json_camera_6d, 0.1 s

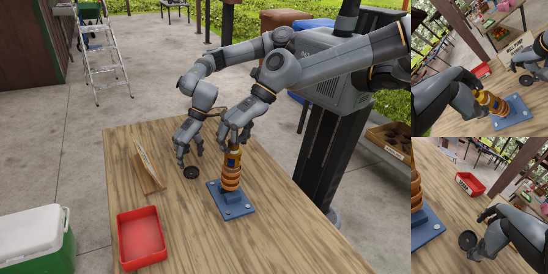R -52 71 860, 7 85 52, -76 38 -52, 45, tips 17 4 124, 27 88 125, 6 44 75, -13 41 66. L 78 15 685, 0 82 58, 88 -27 38, 41, tips 17 -18 124, 26 -75 125, 6 -75 125, -13 -40 67. Base. Camera 625, 1 -82 -58
{"right": {"position": [-0.052, 0.071, 0.860], "rotation": [0.641, 0.360, -0.678, -0.764, 0.383, -0.519], "gripper": 0.045, "thumb": [0.017, 0.004, 0.124], "index": [0.027, 0.088, 0.125], "middle": [0.006, 0.044, 0.075], "ring": [-0.013, 0.041, 0.066]}, "left": {"position": [0.078, 0.015, 0.685], "rotation": [-0.467, -0.510, 0.722, 0.884, -0.272, 0.380], "gripper": 0.041, "thumb": [0.017, -0.018, 0.124], "index": [0.026, -0.075, 0.125], "middle": [0.006, -0.075, 0.125], "ring": [-0.013, -0.040, 0.067]}, "base": [0.000, 0.000, 0.000]}

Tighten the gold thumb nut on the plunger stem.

{"right": {"position": [-0.053, 0.071, 0.860], "rotation": [0.641, 0.359, -0.678, -0.764, 0.384, -0.519], "gripper": 0.045, "thumb": [0.017, 0.005, 0.124], "index": [0.027, 0.088, 0.125], "middle": [0.006, 0.043, 0.075], "ring": [-0.013, 0.041, 0.066]}, "left": {"position": [0.077, 0.015, 0.685], "rotation": [-0.828, -0.325, 0.458, 0.561, -0.483, 0.672], "gripper": 0.040, "thumb": [0.017, -0.018, 0.124], "index": [0.026, -0.075, 0.125], "middle": [0.006, -0.075, 0.125], "ring": [-0.013, -0.040, 0.066]}, "base": [0.000, 0.000, 0.000]}
